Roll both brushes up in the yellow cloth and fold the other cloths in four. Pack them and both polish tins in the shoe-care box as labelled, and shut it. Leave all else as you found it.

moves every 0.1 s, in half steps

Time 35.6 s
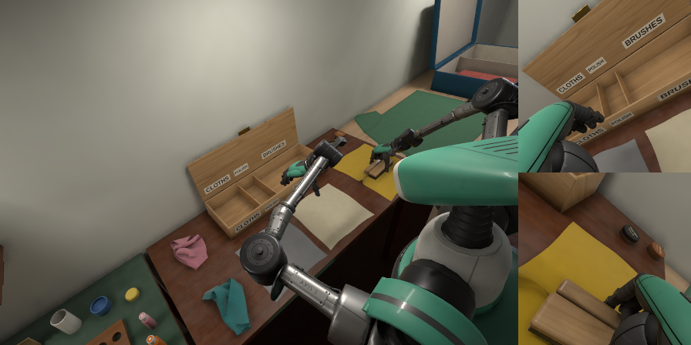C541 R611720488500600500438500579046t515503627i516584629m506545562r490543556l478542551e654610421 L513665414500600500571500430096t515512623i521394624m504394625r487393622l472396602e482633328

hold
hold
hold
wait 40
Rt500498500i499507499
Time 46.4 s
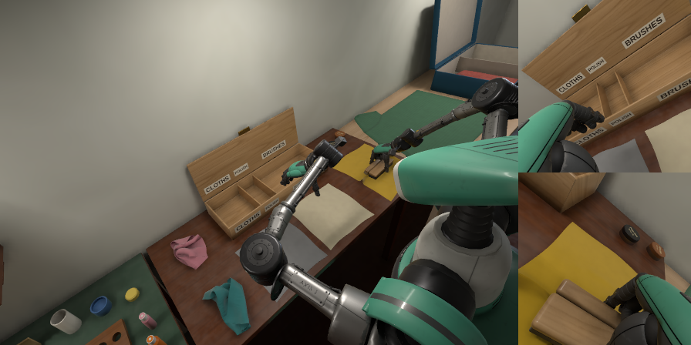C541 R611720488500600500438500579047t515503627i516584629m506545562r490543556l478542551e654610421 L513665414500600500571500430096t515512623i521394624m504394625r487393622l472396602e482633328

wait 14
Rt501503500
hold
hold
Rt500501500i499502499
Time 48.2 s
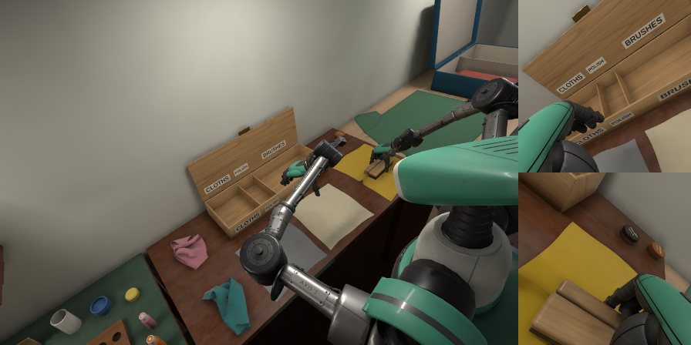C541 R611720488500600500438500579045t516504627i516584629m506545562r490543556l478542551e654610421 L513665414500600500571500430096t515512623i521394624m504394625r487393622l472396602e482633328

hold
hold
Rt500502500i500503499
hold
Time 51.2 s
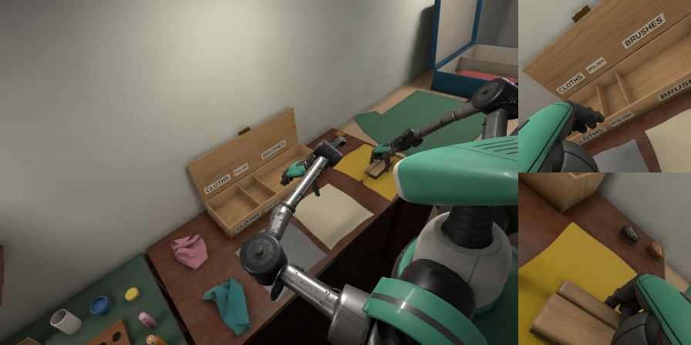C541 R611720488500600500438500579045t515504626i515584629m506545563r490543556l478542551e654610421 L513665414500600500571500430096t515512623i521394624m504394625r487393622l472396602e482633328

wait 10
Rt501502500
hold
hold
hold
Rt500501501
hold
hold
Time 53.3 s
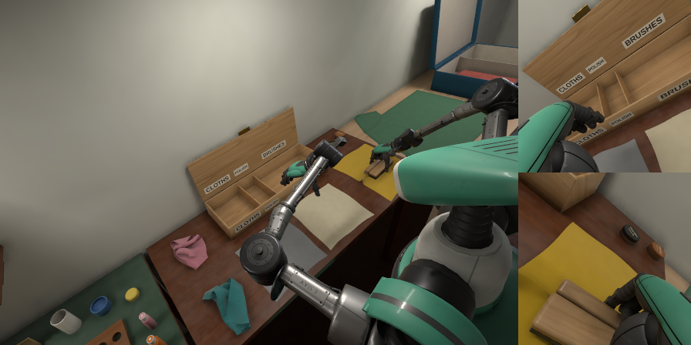C541 R611720488500600500438500579045t516504627i515584629m506545562r490543556l478542551e654610421 L513665414500600500571500430096t515512623i521394624m504394625r487393622l472396602e482633328

hold
hold
hold
hold
hold
Ri500503499
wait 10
R500498498t499498500i499507499
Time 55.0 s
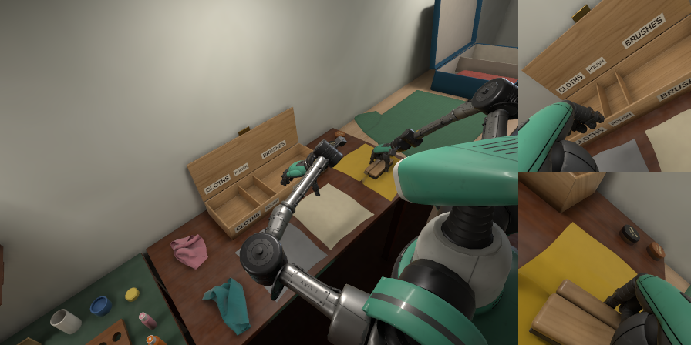C541 R611720488500600500438500579045t515504627i515584629m506545562r490543556l478542551e654610421 L513665414500600500571500430096t515512623i521394624m504394625r487393622l472396602e482633328

R500492498t500501500i500504499
R500484500t500497500i500505499
R500474500t500501500i500500499
R502466500t500497500i500505499
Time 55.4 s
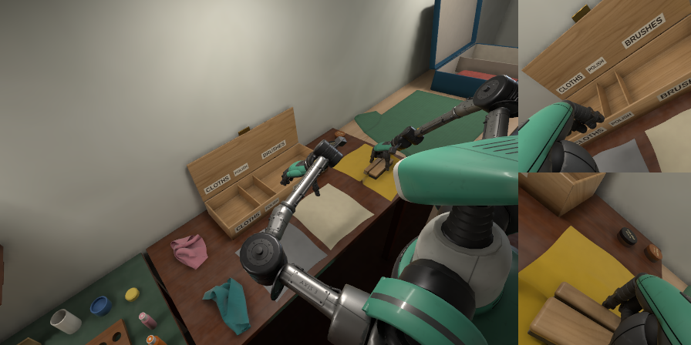C541 R611717488500600500438500579047t515502627i515585628m506545562r490543556l478542551e654607420 L513665414500600500571500430096t515512623i521394624m504394625r487393622l472396602e482633328

R502458500t500491498i500516497m500498512r500497510l501497509
R500454500t500493498i500514497m500499508r500498507l501498506e493466484
R500456498t500495499i500512498l500499505e493468484
R498458498t500495499i500507498m500500504r500500502l500500502e493470484
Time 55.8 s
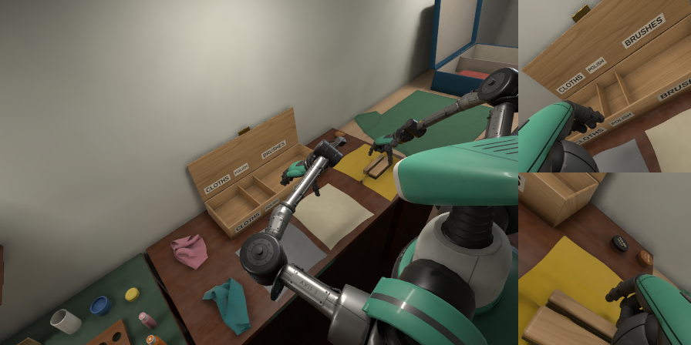C541 R611709488500600500438499579060t515496625i515597626m506544571r490541563l479539557e653601417 L513665414500600500571500430096t515512623i521394624m504394625r487393622l472396602e482633328

R494460488t500494498i500506498m500500504e492468482
R492462482t500496499r500500502e492466480
R489468477t500495499i500504499r500500502l500500502e492468480
R489474477e492472482
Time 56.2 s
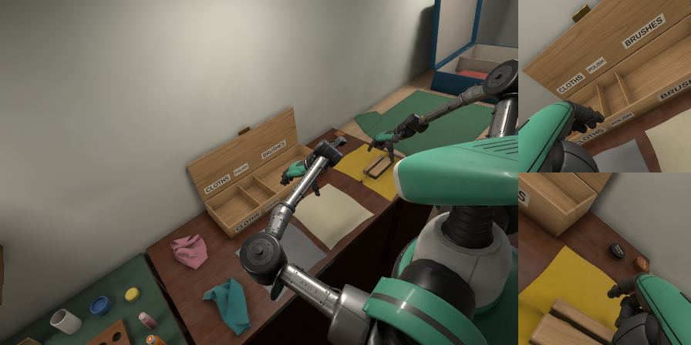C541 R609701484500600500438500579070t515489623i515605624m506544574r490540565l479539559e651594413 L513665414500600500571500430096t515512623i521394624m504394625r487393622l472396602e482633328

R491486484e494484488
Re497494495
R500498500
hold
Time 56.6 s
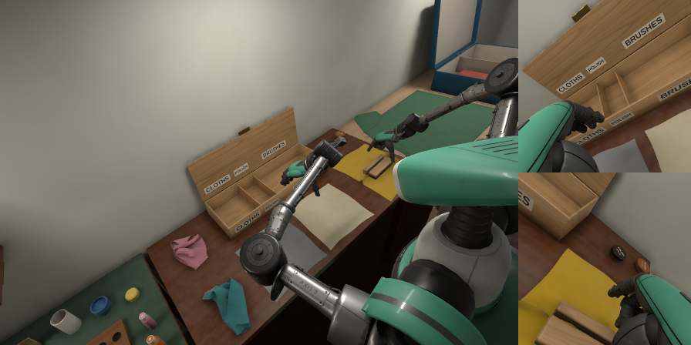C541 R608699483500600500438500579072t515488623i515606624m506544574r490540566l478539560e650592411 L513665414500600500571500430096t515512623i521394624m504394625r487393622l472396602e482634328

hold
Ri501500500m500500504r500500501
R500500500i503500500m499503520r500497512l501499504
Ri505500500m498524542r498512541l501500525
Rm498548544r496545554l497524546
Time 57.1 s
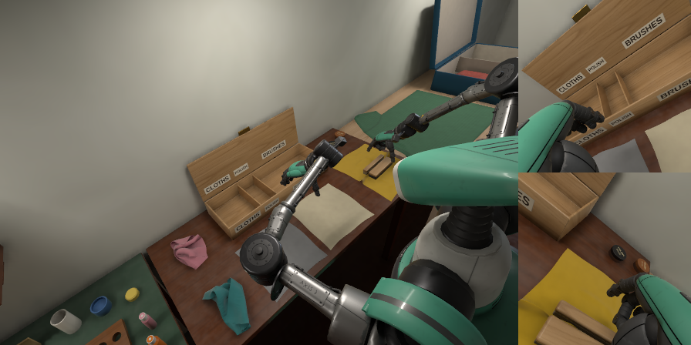C541 R608699483500600500438500579073t515488623i518605624m505547596r490538582l480537567e650592411 L513665414500600500571500430096t515512623i521394624m504394625r487393622l472396602e482634328

Ri503501500m499558529r496564541l492558540
Rr499555516l492563517
Rm500520500l496539498
Rm500506499r501511498l500515494
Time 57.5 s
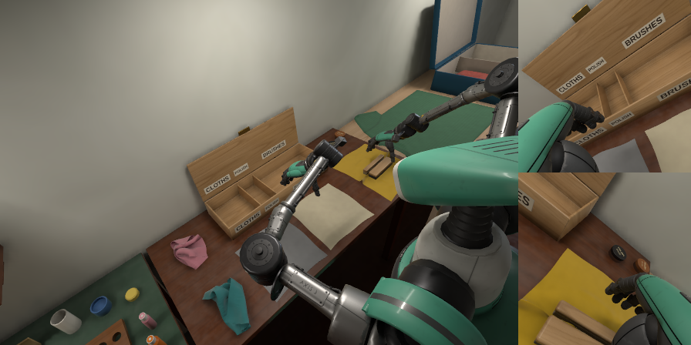C541 R608699483500600500438500579096t515488623i521606624m504604625r487603623l472598606e650592411 L513665414500600500571500430096t515512623i521394624m504394625r487393622l472396602e482634328

Rl500506497
hold
hold
Rl500501499
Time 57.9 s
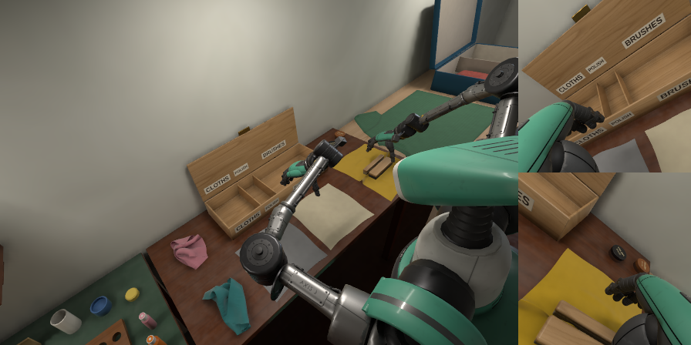C541 R608699483500600500438500579096t515488623i521606624m504606625r487607622l472604603e650592411 L513665414500600500571500430096t515512623i521394624m504394625r487393622l472396602e482634328

hold
hold
hold
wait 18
R499502506497500497500t500502501i500498501m500499501r500498500l500502499
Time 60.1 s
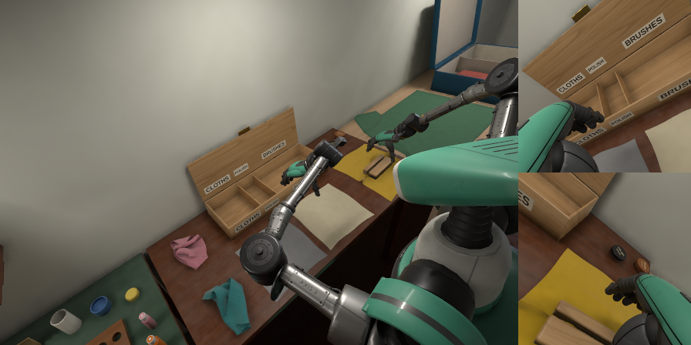C541 R608699483500600500438500579096t515488623i521606624m504606625r487607622l472602604e650592411 L513665414500600500571500430096t515512623i521394624m504394625r487393622l472396602e482634328

R496506509491500494500t500505502i500495502m500496501r500495500l500499500
R494508515490500491500
R492510517488500489500t500506501i500495501m500498500r500498500l500498501
R493510521486500489500t500504500i500497500m500496500r500496500
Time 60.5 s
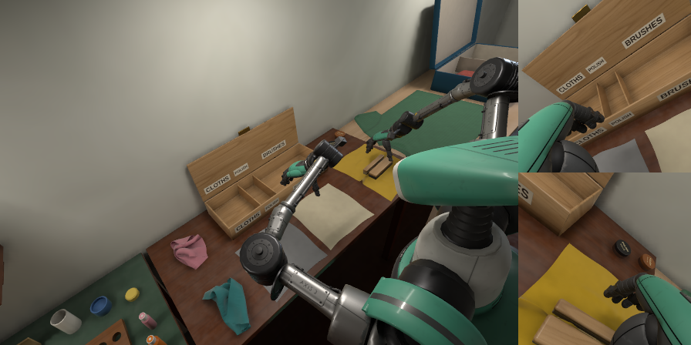C541 R608701485504600495438507579095t515492624i521602626m504602626r487602622l472601604e641591415 L513665414500600500571500430096t515512623i521394624m504394625r487393622l472396602e482634328

R493512521484500488500t500504500i500497500m500496500r500495500l500496503
R491514523484500488500t500504500i500497500m500496500r500495500l500495503e446514529
R491514523484500488500t500505500i500496500m500496500r500495500l500493503e453520528
R491514523484500488500i500496500m500496500r500495500e457526527
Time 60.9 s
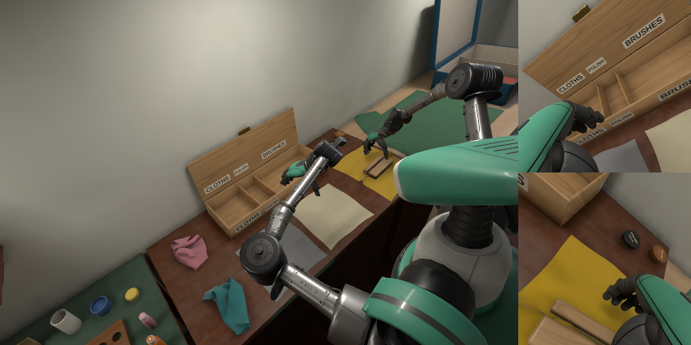C541 R606704490514597482440523577083t515499625i521596626m504598626r488597622l472595607e629594421 L513665414500600500571501430096t515512623i521394624m504394625r487393622l472396602e482633328

R493516521484500488500t500504500i500495500m500493500r500495500e462530524
R493514521486500489500t500504500m500496500r500495500l500496501e468532523
R493514521488500489500t500504500i500495500m500495500r500495500l500494502e468532522
R494516517488500489500t500504500m500495500r500495500l500495501e473534520
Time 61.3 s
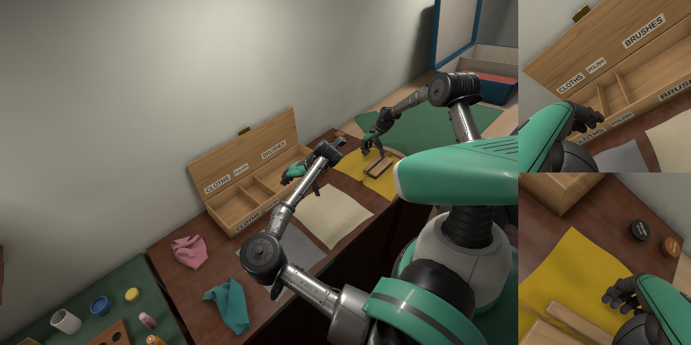C541 R605707494522594472442535574073t515504625i521591626m504592626r488590622l472590609e622601426 L513665414500600500571500430096t515512623i521394624m504394625r487393622l472396602e482633328

R495516513490500491500t500504500r500495500l500496501e477534519
R495516511491500494500t500504500i500497500m500495500r500495500e489530514
R496516507493500494500t500504500i500497500m500495500r500496500l500498500e493526511
R499518504t500504500i500497500
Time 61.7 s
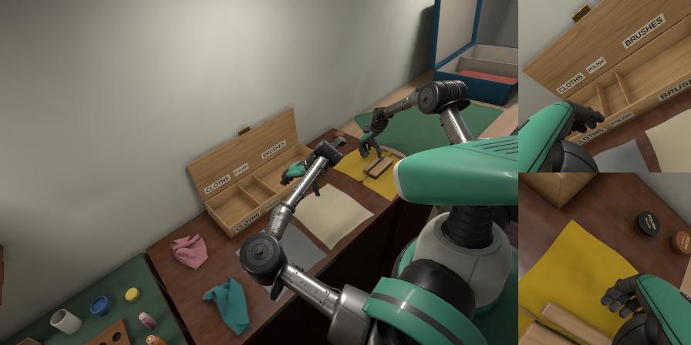C541 R604710496527590466444544571063t515508625i521587626m504585626r488584622l472586610e619607430 L513665414500600500571500430096t515512623i521394624m504394625r487393622l472396602e482633328

R500518502498500498500t500504500i500497500m500497500r500498500
R498520502498500498500i500496500r500499500
R498522500m500498500r500499500
R500522502498500500500t500502500i500501500l500499500
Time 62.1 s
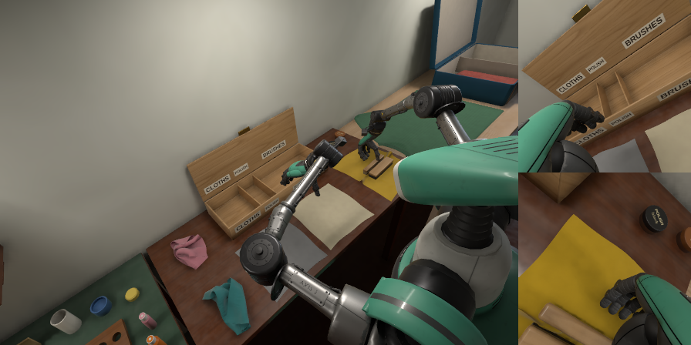C541 R604715496529589464445546570056t515512625i521583626m504582626r488583622l472585609e617611431 L513665414500600500571500430096t515512623i521394624m504394625r487393622l472396602e482633328

R500520502498500500500t500507499i500498499m500497499
R500516500t500501500i500499500m500499500
R500512500t500499500i500498500
Rm500501500
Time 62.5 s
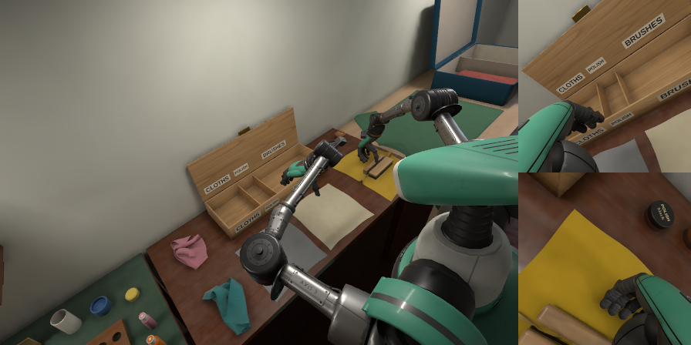C541 R604718496529588463445547570052t515514624i521582626m504581625r488582622l472584609e617614432 L513665414500600500571500430096t515512623i521394624m504394625r487393622l472396602e482633328

hold
hold
R500502500498500500500
R500504500
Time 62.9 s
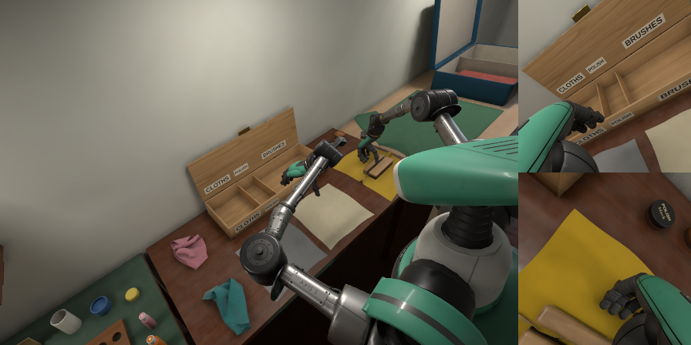C541 R604718496529588463445547569053t515513624i521580625m504581625r488582622l472584609e616614432 L513665414500600500571500430096t515512623i521394624m504394625r487393622l472396602e482633328

R500506500
R500508500i501501500
R498508502i501502500
R497506503i501503500
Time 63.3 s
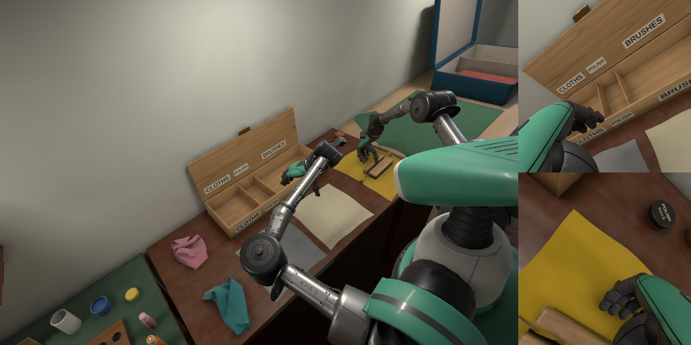C541 R603719497529589463445547570051t515513624i521578625m504580625r488582622l472584609e616615433 L513665414500600500571500430096t515512623i521394624m504394625r487393622l472396602e482633328

R495504505i501505500
R494504509m499502501
R491504512i501507501m499503501
R491504512i500507501
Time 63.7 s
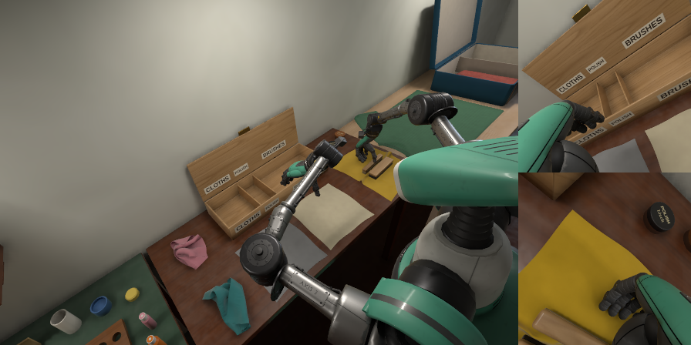C541 R602719499529588463445547569051t515513624i521578625m504579625r488582622l472584609e615617433 L513665414500600500571500430096t515512623i521394624m504394625r487393622l472396602e482633328

R489504512i500508501m499504501
R491504512i500508500
R493506511i501509500
R494506509
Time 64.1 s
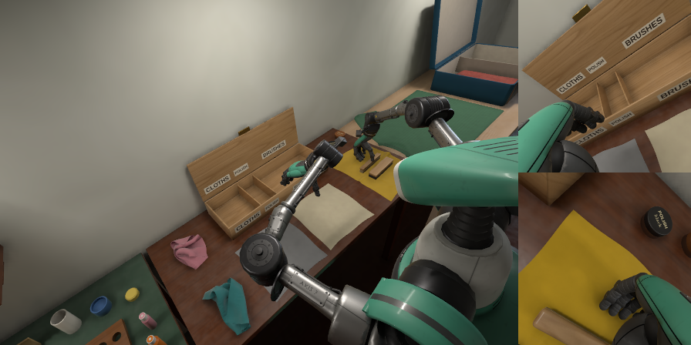C541 R600719501529588463445547569052t515513624i521579625m504580625r488582622l472584609e614620434 L513665414500600500571500430096t515512623i521394624m504394625r487393622l472396602e482633328

Ri501509500m500504500
hold
Ri501510500
hold
R500504500t500501500i501504501m500502501r500497500l500498500
R500498500t500505499i500499500m500499500r500493500l500494500
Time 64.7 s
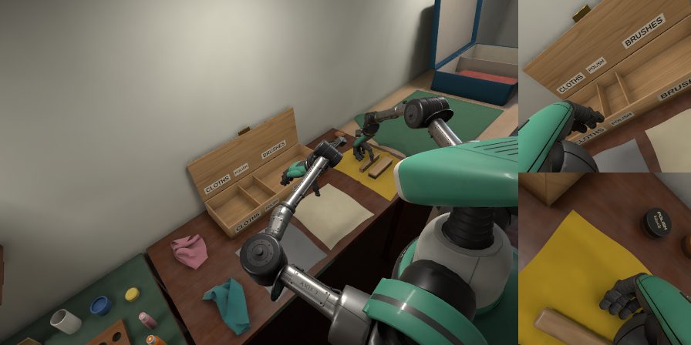C541 R600719501529588463445547569053t515513624i521580625m504582625r488582622l472583609e613621434 L513665414500600500571500430096t515512623i521394624m504394625r487393622l472396602e482633328

R502490498t500502500i500498500m500498500r500498500l500498500
R502484498t500502500m500499500r500496500l500496500
R503480497t500505500i500496500m500498500r500497500l500497500
R504484493504498501500t500503500m500496500r500498500l500498500
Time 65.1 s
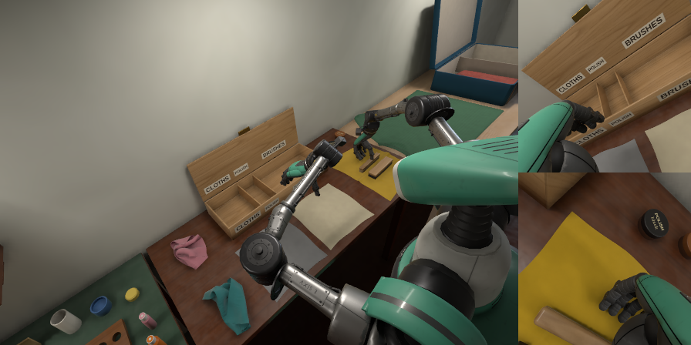C541 R600717501529588463445547569049t515515624i521578625m504580625r488577622l472579609e614618433 L513665414500600500571500430096t515512623i521394624m504394625r487393622l472396602e482633328

R506492491507498504500t500504500i500495500m500495500r500497500l500497500
R508498492512498509500t500503500m500495500
R510500490515496514500t499504500i500496500m500495500r500496500l500496500e552470489
R511498488519496517500i500497500m500495500
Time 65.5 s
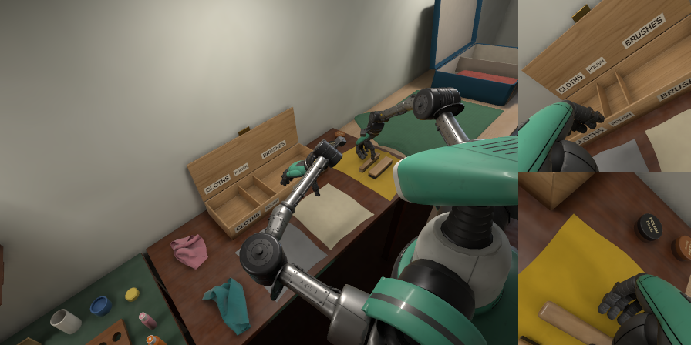C541 R601716500526592469443540571039t516520624i521573625m504575625r488574622l472575609e620612432 L513665414500600500571500430096t515512623i521394624m504394625r487393622l472396602e482633328

R509498488519496517500t500502500m500499500r500497500l500498500
R509498488517496514500m500498500
R506500491516496512500t500501500m500499500
R506504493514498511500t500506499i500497500m500498500
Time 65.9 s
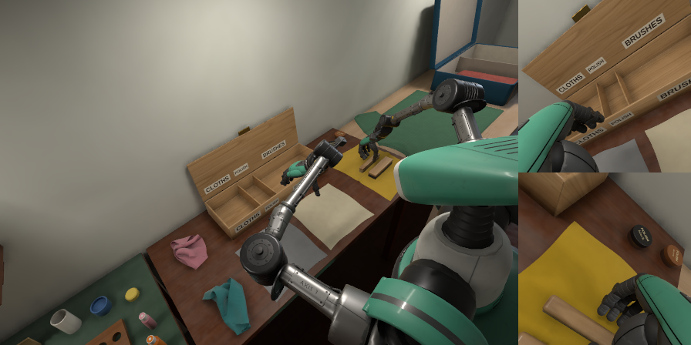C541 R603715498515597483436523574033t515523624i521571625m504571625r488570622l472573609e631608429 L513665414500600500571500430096t515512623i521394624m504394625r487393622l472396602e482633328

R503510495510500510500t500501500i500499500m500499500
R503516497508500508500t500505500i500497500m500499500
R503520497508500508500t500498501i500501500
R501520496507500506500
